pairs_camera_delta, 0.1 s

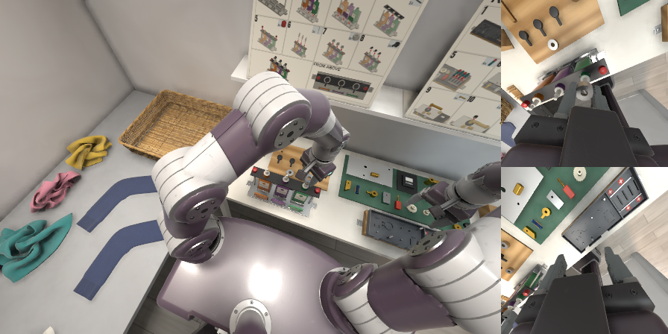R 524 140 619, 0 50 86, 59 70 -40, 74. L 201 38 693, 0 51 86, 53 73 -43, 31. Base. Camera 820, 0 -51 -86

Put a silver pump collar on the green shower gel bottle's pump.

R: position x=+0 y=+0 z=+0 | L: position x=+0 y=+4 z=+6 rotation rx=+0.0 ry=+0.4 rz=-0.2 grip=-11 | base forward=+0 left=+0 turn_left=+0.0
